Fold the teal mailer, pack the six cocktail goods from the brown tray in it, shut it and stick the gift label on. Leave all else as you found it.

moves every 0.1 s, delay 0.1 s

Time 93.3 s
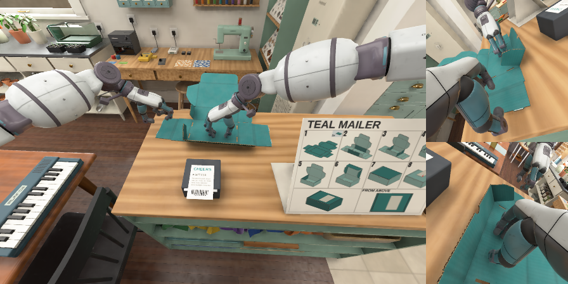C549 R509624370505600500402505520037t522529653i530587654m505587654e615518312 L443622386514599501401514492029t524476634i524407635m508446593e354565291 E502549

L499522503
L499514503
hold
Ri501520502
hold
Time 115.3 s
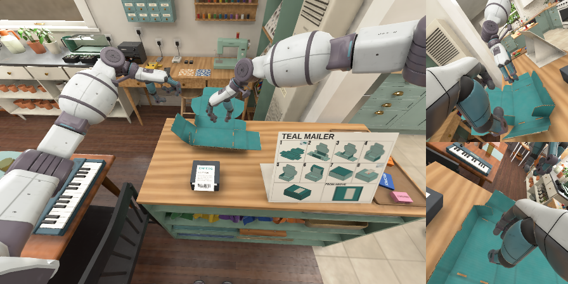C549 R511625395509600500402509519037t522529653i530587655m505587654e607522324 L455605406539592502408539493029t524476633i524407635m508446593e379599306 E502549

Re482474502
Re485481502
hold
hold
hold
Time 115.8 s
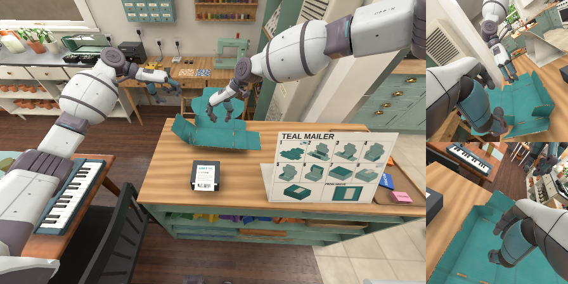C549 R511624396509600500402509519037t522529653i530587655m505587654e600511325 L455605406539592503408539493029t524476633i524407635m508446593e379599307 E502549

R501501500
hold
R500499500 B500499502
B501493507
B501485514
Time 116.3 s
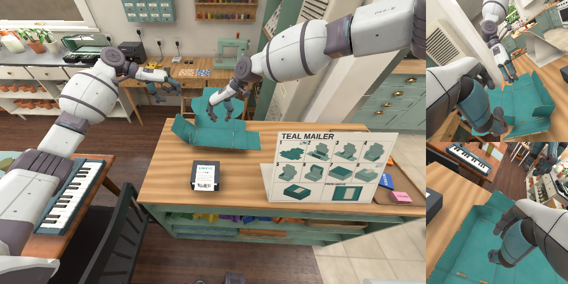C549 R511624396509600500402509519037t522529653i530587655m505587654e600512325 L455605407539592503408539493029t524476633i524407635m508446593e379599307 E502549

B502477521
B502472526
B503469529
B503468530
B503470528
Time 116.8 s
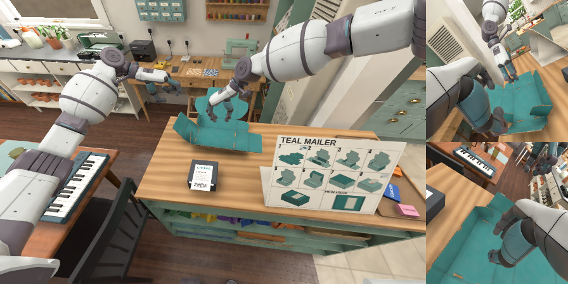C549 R511624396509600500402509519037t522529653i530587655m505587654e599511325 L455605407539592503408539493029t524476633i524407635m508446593e379599307 E502549

B502476524
B502483517
B501490510
hold
hold
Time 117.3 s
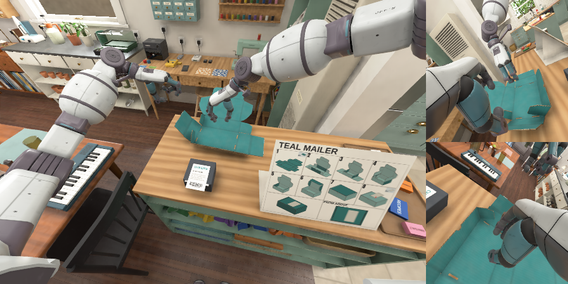C549 R511624396509600500402509519037t522529653i530587655m505587654e599511325 L455605407539592503408539493029t524476633i524407635m508446593e379599307 E502549

hold
hold
hold
hold
E498506
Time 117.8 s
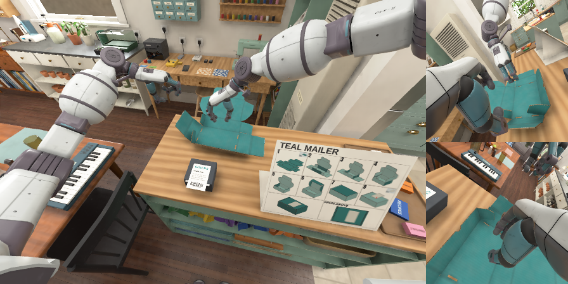C549 R511624396509600500402509519037t522529653i530587655m505587654e600511325 L455605407539592503408539493029t524476633i524407635m508446593e379599307 E502549

E495519
E493531
E493530
hold
hold
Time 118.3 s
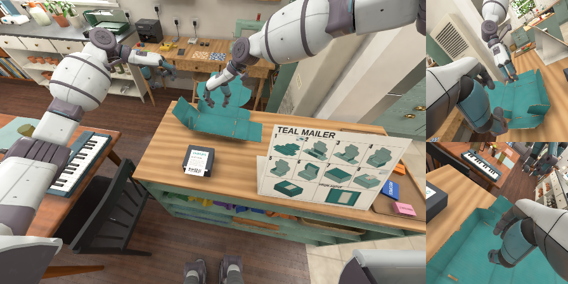C555 R507622397509600500402509517037t522529653i530587655m505587654e598510328 L451603407539592503408539491029t524476633i524407635m508446593e378597305 E500554

hold
hold
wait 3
Lt500501502i500498503
Lt500507511i498490513
Lt501520518i497476518
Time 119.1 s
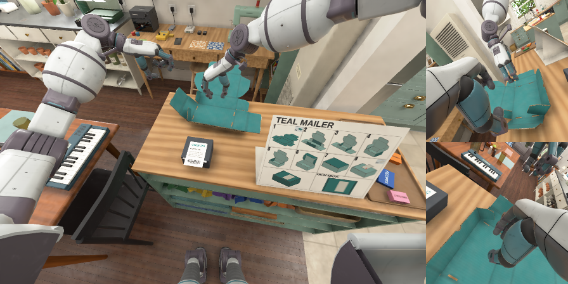C556 R506622398509600500402509516037t522529653i530587655m505587654e597509329 L450602407539592504408539490031t524477634i524406637m508446593e377596305 E500556

Lt500530517i498470514
Lt500530508i499476504
Lt497518501
Lt497508498
hold
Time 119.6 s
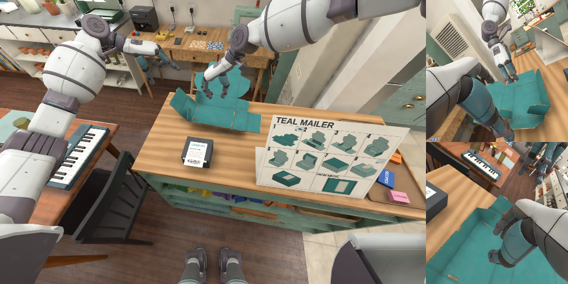C556 R506622398509600500402509516037t522529653i530587655m505587654e597509329 L450602407539592504408539490082t523513652i521375654m508446593e377596305 E500556

hold
hold
hold
hold
Rt499495501i499506501m501496498
Rt499483503i497520503m501480484
